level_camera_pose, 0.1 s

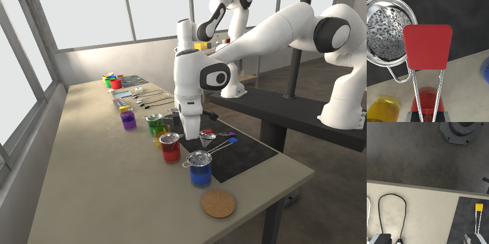R 7 217 1202, 0 100 0, 57 0 -82, 80. L -19 332 573, -10 100 -2, 15 0 -99, 13. Camera 430, -5 44 90, 99 10 0
R502554550500600500557500418080 L495583393490600498515500401013

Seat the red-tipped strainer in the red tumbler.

L495584393490599498515500401042
